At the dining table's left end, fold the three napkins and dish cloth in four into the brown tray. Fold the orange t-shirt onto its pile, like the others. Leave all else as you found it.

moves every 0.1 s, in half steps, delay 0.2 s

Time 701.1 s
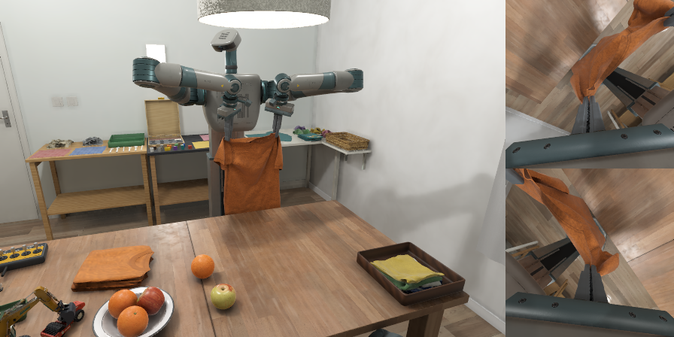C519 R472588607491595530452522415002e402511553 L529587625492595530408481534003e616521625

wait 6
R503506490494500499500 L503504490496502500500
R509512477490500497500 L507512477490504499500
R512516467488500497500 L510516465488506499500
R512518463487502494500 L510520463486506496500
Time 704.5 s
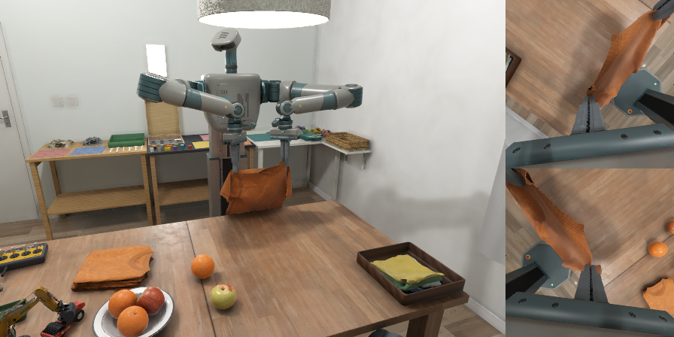C519 R483617574503599490453492412002e406524550 L539616591503600491412507546003e616538623

R500498502
hold
R500498502
hold
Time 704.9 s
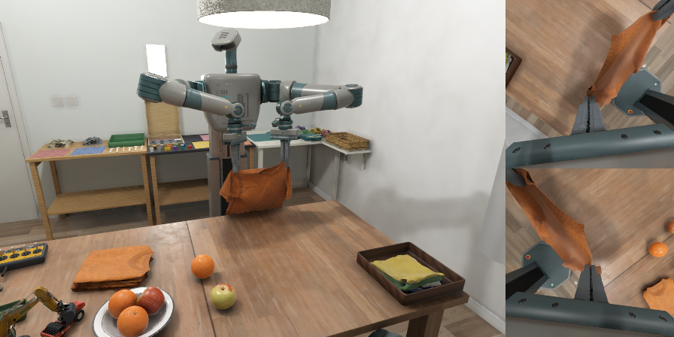C519 R483617574503599490453492412002e407524550 L539616591503599490412507546003e617538624

hold
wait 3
B505500500
B515500501
B527500502
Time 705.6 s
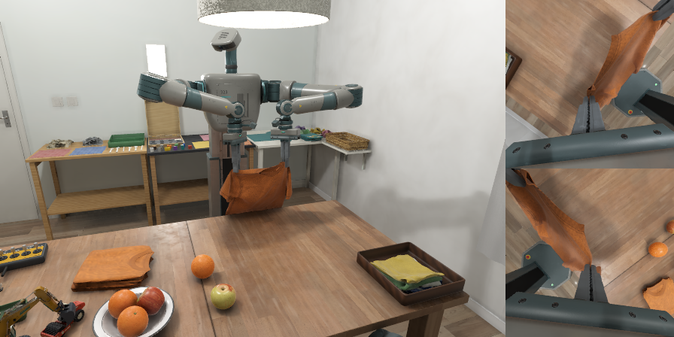C519 R483616573503599490453492412002e407524549 L539616590503599490412507546003e617538623

R501504492500502500500 B536501502
B542501502
B544500503
R497496506 B542500503
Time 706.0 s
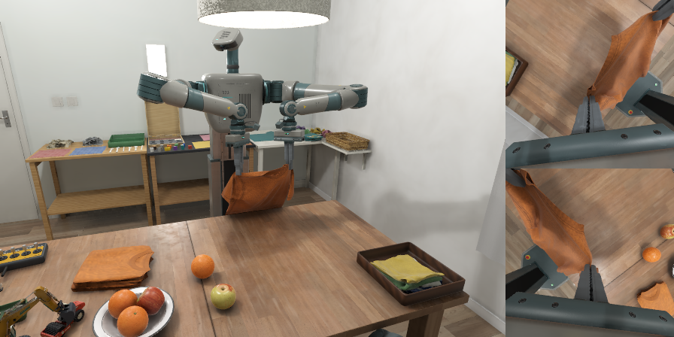C519 R488617559503599490453492412002e412524535 L544616576503599490411507546003e621538610

B535501502
B526501501
B514500501
hold
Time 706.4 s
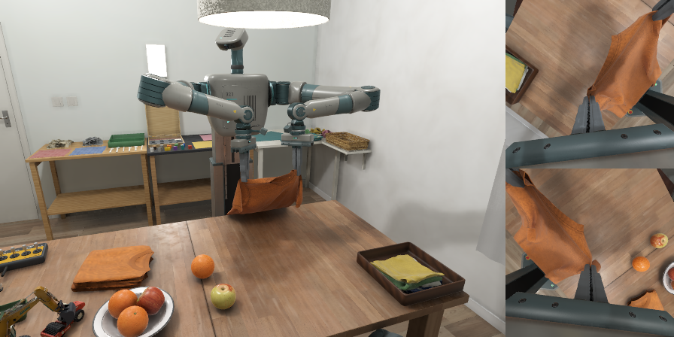C519 R494617543503599490453493412002e418524519 L550616561503599490411507545003e627538596

hold
hold
hold
hold
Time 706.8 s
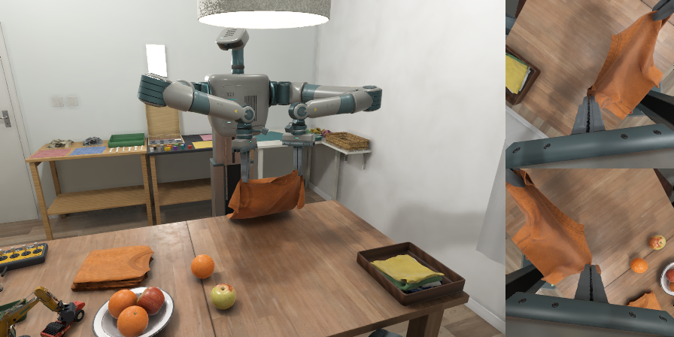C519 R494616544503599489454492412002e418524518 L549616562503599489411508545003e627538595

hold
hold
hold
hold
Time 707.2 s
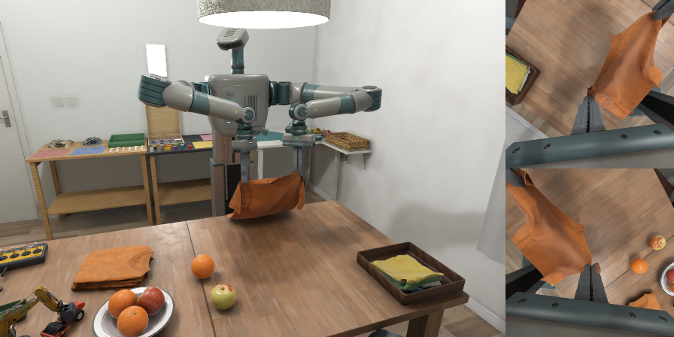C519 R494617543503599490453492412002e418524518 L550616561503599490411507545003e627538595

hold
hold
hold
hold
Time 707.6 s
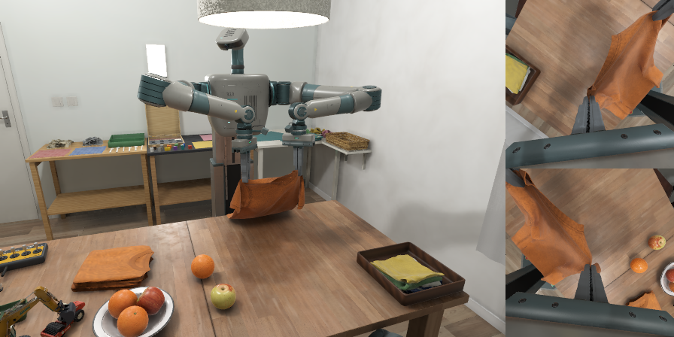C519 R494617543503599490454492412002e418524518 L550616561503599490411507545003e627538595

hold
hold
hold
hold
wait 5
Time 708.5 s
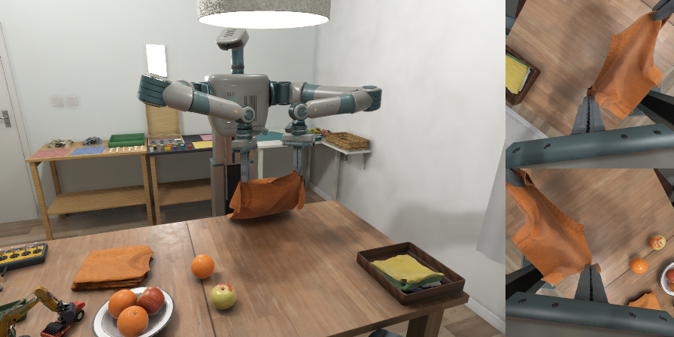C519 R494617543503599490453492412002e418524518 L550616561503599490411507545003e627538595

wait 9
R501512490 L503514488
R505528476 L507530475
R508540467 L510542465
R510542463 L510544463500502500500
R510542463 L512542461
R508542465 L512542463
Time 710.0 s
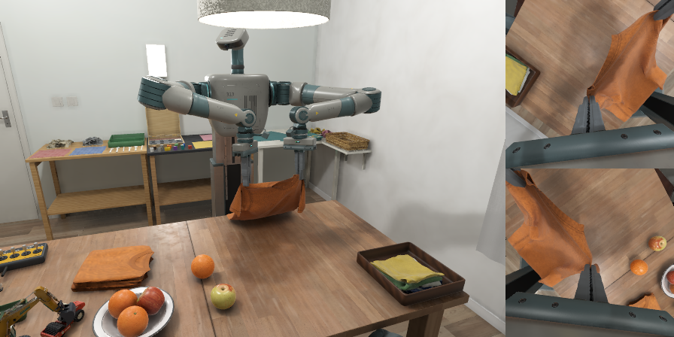C519 R495622539503599490453492412002e418528518 L551621556503599490411507545003e626542594

R508540465 L512542463
R510540465500502500500 L510542463
R510542463 L512542461498502498500
R510542461 L512542461
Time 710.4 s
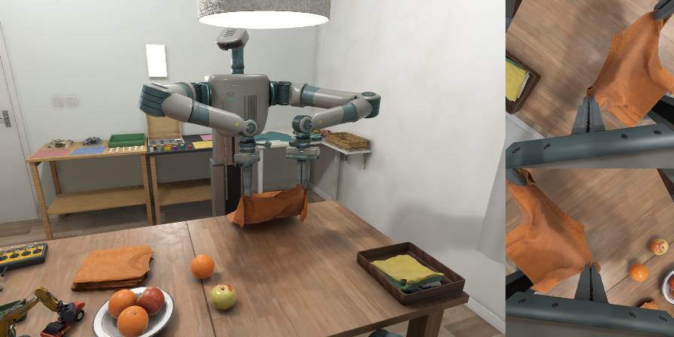C519 R497629532503599490453493412002e419534517 L553629549503600491412507546003e625546593

R510542461498498500500e510526499 L512542461e493518491
R510542461498496500500e512524499 L512542461500504500500e493510491
R510542463500496500500e512526499 L510542461500506500500e484518484
R510542463500496500500e514526500 L510542461500506498500
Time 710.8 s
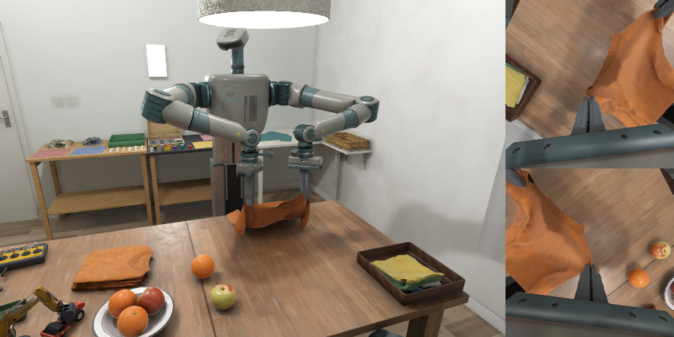C519 R499637525503599490454493412002e420538517 L556637542503599490412507547003e623550592

R510542461500494500500 L510544461500506498500
R512542461500494500500 L512542461
R513540459500494500500 L512540461500506500500
R510542461500494500500 L512540461500506500500
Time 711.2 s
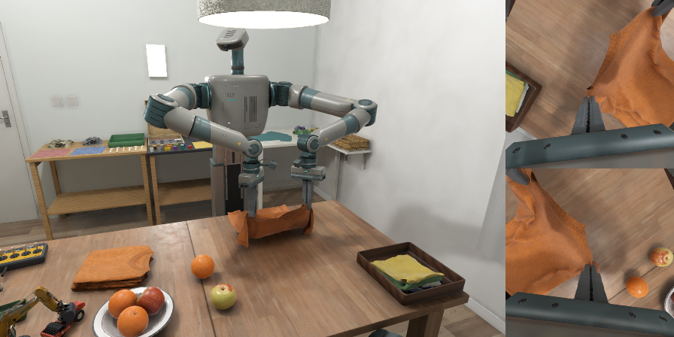C519 R501645518503600491456493410002e423543517 L558645535503600491414507550003e621554589

R510540461500494500500 L512540463500506500500e478518483
R510540463500494502500 L510538463500506500500
R510538463500492502500 L510536463500510498500
R510538465500488502500 L512538465500512498500
